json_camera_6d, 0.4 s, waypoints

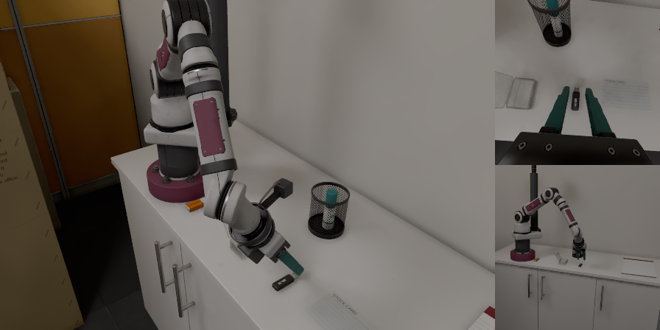R 78 180 740, 45 54 71, 60 41 -69, 31. Camera 588, 0 -86 -52
{"arm": {"position": [0.078, 0.180, 0.740], "rotation": [0.664, -0.736, 0.132, 0.595, 0.414, -0.689], "gripper": 0.031}}

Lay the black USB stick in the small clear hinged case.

{"arm": {"position": [0.091, 0.203, 0.768], "rotation": [0.665, -0.734, 0.135, 0.595, 0.411, -0.691], "gripper": 0.031}}
